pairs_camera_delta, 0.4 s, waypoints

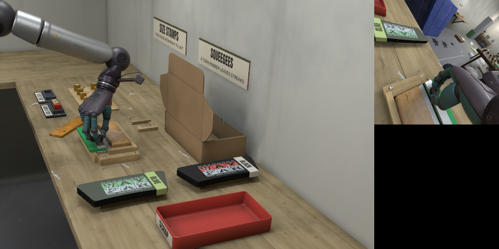R -260 34 1413, -3 93 37, -51 30 -81, 21, tips 14 28 124, 24 62 125, 6 65 125, -10 43 56, -22 42 51. Base. Camera 631, 4 -93 -37

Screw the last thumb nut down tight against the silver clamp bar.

position x=+1 y=-1 z=+0 rotation rx=-0.4 ry=+9.0 rz=+3.7 grip=-14 thumb thumb_x=+2 thumb_y=+7 thumb_z=-1 index index_x=-1 index_y=-2 index_z=+0 middle middle_x=+0 middle_y=-6 middle_z=-2 ring ring_x=+0 ring_y=-1 ring_z=+0 little little_x=+1 little_y=-1 little_z=+1 | base forward=+0 left=+0 turn_left=+0.0
